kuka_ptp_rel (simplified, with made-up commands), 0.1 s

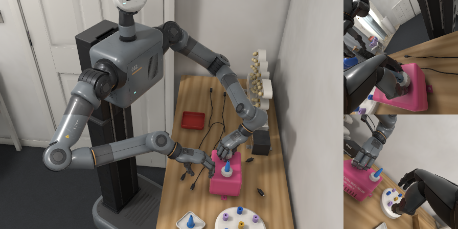R joints 6 66 -43 135 3 -43 50, 484 -135 222, 33 7 -94, 81 49 32, 55, tips 17 11 124, 27 82 125, 6 83 125, -16 83 121. L joints 39 39 -46 92 90 -84 -76, 491 91 122, -1 1 -100, 53 85 0, 35, tips 15 -20 123, 26 -73 125, 6 -71 124, -14 -68 121. Torso joints 771. Base. Camera 890 -936 1284, -42 63 -66, 83 56 0

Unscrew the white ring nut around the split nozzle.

R: PTP_REL {A1 0.06, A2 -0.05, A3 -0.04, A4 0.00, A5 0.00, A6 -0.07, A7 -0.02}
R: GRIP(54.5)
L: PTP_REL {A1 -3.89, A2 1.95, A3 0.99, A4 4.95, A5 -5.36, A6 6.08, A7 11.47}
L: GRIP(20.5)
L: SET_thumb({thumb_x 0.1, thumb_y 1.1, thumb_z 0.0})
L: SET_index({index_x 0.0, index_y -1.8, index_z 0.0})
